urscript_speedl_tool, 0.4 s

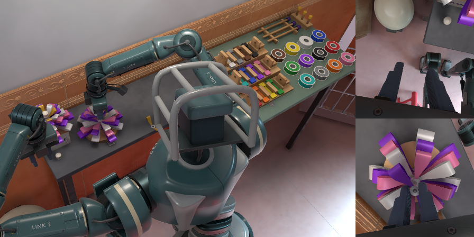R -164 1074 818, 0 100 0, 27 0 -96, 13. L -299 994 575, 0 100 1, 82 0 57, 35. Base. Camera 1943, 9 79 60, 99 -11 0

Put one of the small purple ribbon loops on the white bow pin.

speedl(in_tool([0.000, 0.000, 0.036, 0.00, 0.00, 0.00]), a=5) # right
rq_move(224) # right
speedl(in_tool([0.000, 0.000, 0.000, 0.00, 0.00, 0.00]), a=5) # left
rq_move(175) # left
set_base([0.000, 0.000, 0.000])
